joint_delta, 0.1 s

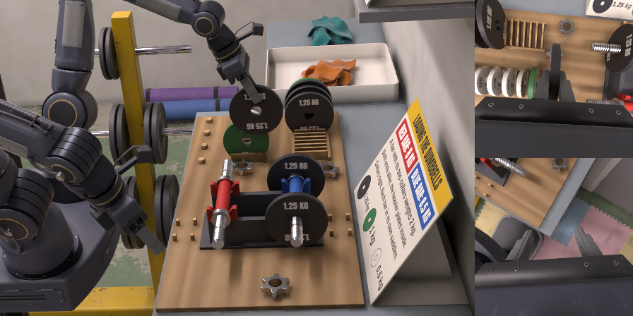R joints 5 -17 -17 121 -1 55 -60, 327 -318 1072, 36 25 -90, 57 -82 0, 69. L joints -1 10 -2 105 -27 40 11, 499 277 1059, 44 0 -90, 1 -100 0, 13. Torso joints 518. Base. Camera 607 -1432 1853, -8 87 -49, 100 6 -7

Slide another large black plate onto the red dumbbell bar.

R500500499501501499499500 L453473503602429459620494 B500500500
